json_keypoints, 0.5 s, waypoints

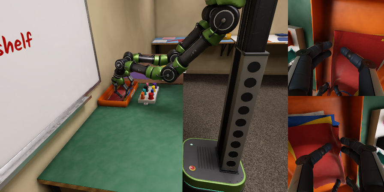R 685 -87 46, -22 1 -97, -97 4 22, 19, tips 0 -19 145, 12 18 146, -12 18 146. L 678 71 44, -22 -1 -97, 97 6 -22, 19, tips 0 19 145, 12 -17 146, -12 -17 146. Base. Camera 257 1144 614, 21 -86 -46, -98 -21 -6
{"right": {"points": [712.0, -88.3, 163.5, 704.2, -88.2, 42.1, 666.2, -86.6, 50.8], "thumb": [0.0, -18.6, 145.2], "index": [11.5, 17.6, 146.5], "middle": [-11.5, 17.6, 146.4]}, "left": {"points": [705.3, 72.5, 161.0, 697.2, 72.0, 39.7, 659.6, 69.8, 48.4], "thumb": [0.0, 18.6, 145.4], "index": [11.5, -17.1, 146.3], "middle": [-11.5, -17.3, 146.2]}, "base": [0.0, 0.0, 0.000]}

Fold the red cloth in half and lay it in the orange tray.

{"right": {"points": [708.2, -89.4, 174.6, 705.1, -89.3, 52.9, 664.1, -87.6, 61.1], "thumb": [0.0, -19.8, 145.2], "index": [11.5, 19.3, 146.6], "middle": [-11.5, 19.2, 146.5]}, "left": {"points": [703.8, 73.5, 173.0, 700.3, 73.1, 51.3, 659.5, 70.7, 59.6], "thumb": [0.0, 20.0, 145.5], "index": [11.5, -18.5, 146.3], "middle": [-11.5, -18.7, 146.2]}}
